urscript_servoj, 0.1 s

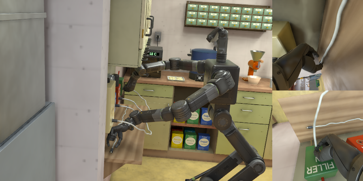R joints 86 46 -92 76 59 -65 -90, 646 -387 177, 69 -60 -40, -10 46 -88, 0, tips 18 40 122, 15 66 127, 7 45 62, -10 43 56, -22 42 51. L joints 60 31 -81 62 2 -67 44, 641 370 27, 8 74 -67, -99 2 -11, 16, tips 15 -25 125, 15 -69 125, 6 -43 74, -10 -41 66, -21 -40 60. Torso joints 297. Base. Camera 458 2012 794, 4 -97 -25, -100 -6 6
servoj([1.5066, 0.8003, -1.6108, 1.3336, 1.0382, -1.1323, -1.5636]) # right
rq_move(255) # right
set_thumb([0.018, 0.040, 0.122]) # right
set_index([0.015, 0.066, 0.127]) # right
set_middle([0.007, 0.045, 0.062]) # right
set_ring([-0.010, 0.043, 0.056]) # right
set_little([-0.022, 0.042, 0.051]) # right
servoj([1.0522, 0.5445, -1.4142, 1.0880, 0.0396, -1.1674, 0.7723]) # left
rq_move(213) # left
set_thumb([0.015, -0.025, 0.125]) # left
set_index([0.015, -0.069, 0.125]) # left
set_middle([0.006, -0.043, 0.074]) # left
set_ring([-0.010, -0.041, 0.066]) # left
set_little([-0.021, -0.040, 0.060]) # left
set_torso([0.297])
set_base([0.000, 0.000, 0.0000])

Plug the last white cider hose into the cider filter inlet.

servoj([1.5061, 0.8010, -1.6103, 1.3353, 1.0369, -1.1305, -1.5621]) # right
set_thumb([0.018, 0.042, 0.121]) # right
set_index([0.015, 0.062, 0.126]) # right
set_middle([0.007, 0.046, 0.062]) # right
set_ring([-0.011, 0.044, 0.055]) # right
servoj([1.0521, 0.5453, -1.4141, 1.0889, 0.0397, -1.1679, 0.7725]) # left
set_ring([-0.010, -0.040, 0.065]) # left
set_base([0.000, 0.000, -0.0001])
